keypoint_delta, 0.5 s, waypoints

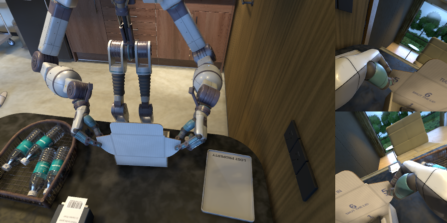R -281 754 596, 71 56 -43, -52 0 -86, 0, tips 22 49 153, 26 68 155, 9 55 79. L 42 754 576, -76 56 -34, -42 -1 91, 0, tips 21 -46 153, 25 -65 154, 9 -55 80. Base. Camera 910, 0 70 72, 100 0 0

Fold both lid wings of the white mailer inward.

R521501535469499454461499461t502514495i502486495m500500500 L484500538525498449535498455t502485495i502512495m500500500 B500500500
